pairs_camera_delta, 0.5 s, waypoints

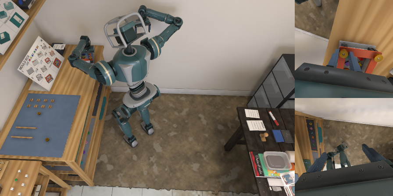R -42 -595 1808, -1 58 81, 96 -23 18, 110. L -543 -388 1916, 1 59 81, -100 8 -5, 31. Base. Camera 1402, 0 -59 -81

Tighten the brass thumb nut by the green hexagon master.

R: position x=+0 y=+0 z=+0 | L: position x=+0 y=+0 z=+1 rotation rx=-0.1 ry=-27.6 rz=-38.1 | base forward=+0 left=+0 turn_left=+0.0
